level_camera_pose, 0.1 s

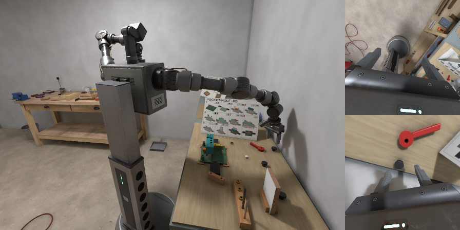R 625 595 968, 13 99 4, -34 0 94, 63. L -285 203 1450, 0 100 0, 100 0 1, 110. Base. Camera 691, -2 37 93, 100 5 0
R656649492513599504466500594063 L429551613500600500600500501110 B500500500

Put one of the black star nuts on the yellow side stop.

R658652490514599504469500595063
